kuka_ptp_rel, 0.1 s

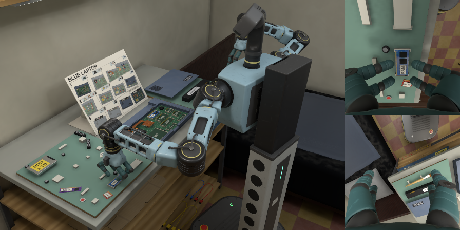R joints 113 85 -81 135 115 -110 -24, 300 -291 1043, 0 0 -100, 20 98 0, 112, tips 19 -66 131, 19 66 131, -19 66 131, -19 -66 131. L joints 114 129 -108 111 77 -96 -2, 219 577 859, 0 0 -100, -97 -25 0, 29, tips 19 23 109, 19 -22 109, -19 -22 109, -19 22 109. Torso joints 636. Base. Camera -622 1084 1740, 61 -59 -53, -69 -72 0

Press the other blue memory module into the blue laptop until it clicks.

L: GRIP(28.5)
